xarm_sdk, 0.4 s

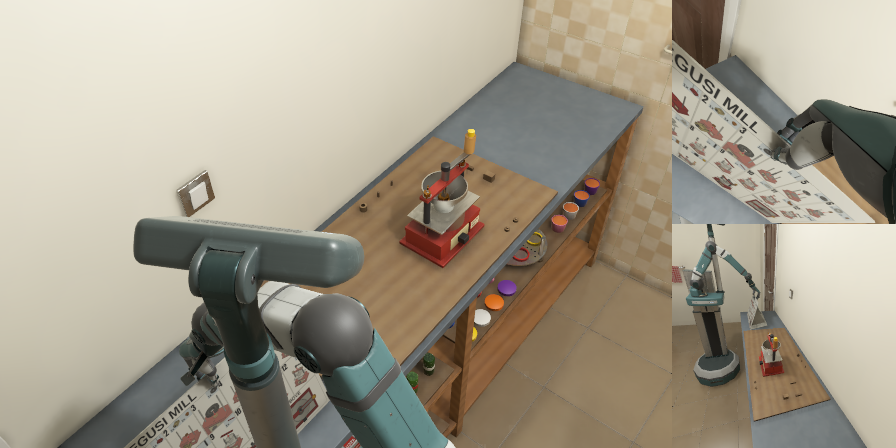R 41 530 272, 0 -21 -98, -1 98 -21, 0, tips 15 39 124, 23 52 125, 6 51 126. Base. Camera -256 -175 1378, 49 51 -71, 66 -75 -8
arm.set_servo_cartesian([41.2, 530.0, 272.4, -167.7, 0.0, -179.7])
arm.set_gripper_position(0)
arm.move_thumb(15.2, 38.7, 124.1)
arm.move_index(23.2, 51.8, 125.0)
arm.move_middle(6.4, 51.4, 125.9)
base.move(0.0, 0.0, 0.0)

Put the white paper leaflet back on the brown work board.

arm.set_servo_cartesian([41.7, 504.9, 306.2, -172.3, 0.0, -179.7])
arm.move_thumb(17.4, 53.3, 118.3)
arm.move_index(21.6, 45.0, 122.2)
arm.move_middle(6.0, 44.1, 122.5)
base.move(-0.1, 0.0, 0.0)
